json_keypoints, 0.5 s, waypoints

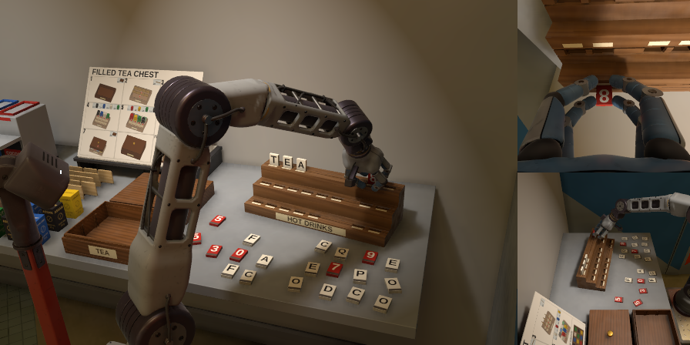R 849 -328 903, 57 -12 -81, 18 98 -1, 15, tips 18 -15 146, 18 16 146, -18 20 147, -18 -20 147. Base. Camera -333 -499 1510, 83 34 -44, 35 -94 -6
{"arm": {"points": [780.4, -313.6, 1000.6, 845.7, -344.9, 903.4, 852.2, -310.4, 902.9], "thumb": [18.4, -15.4, 145.6], "index": [18.4, 15.7, 145.6], "middle": [-18.4, 20.4, 146.6], "ring": [-18.4, -20.0, 146.9]}, "base": [0.0, 0.0, 0.000]}

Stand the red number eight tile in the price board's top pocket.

{"arm": {"points": [778.7, -313.2, 1000.7, 842.3, -353.4, 903.5, 852.1, -301.1, 902.9], "thumb": [18.4, -24.8, 146.6], "index": [18.4, 24.9, 146.6], "middle": [-18.4, 24.8, 146.6], "ring": [-18.4, -25.3, 146.9]}, "base": [0.1, 0.2, 0.000]}
